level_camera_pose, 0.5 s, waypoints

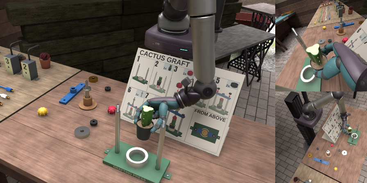R 54 548 674, -49 64 -59, -78 -1 63, 49, tips 15 13 124, 24 78 125, 6 77 126, -10 43 56, -22 42 51. Base. Camera 1479, 3 52 85, 100 -5 0
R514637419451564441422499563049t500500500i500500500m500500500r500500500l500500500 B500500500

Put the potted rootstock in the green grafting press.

R518638414452564441422500563034t501515498i500492499m500492498l501499501
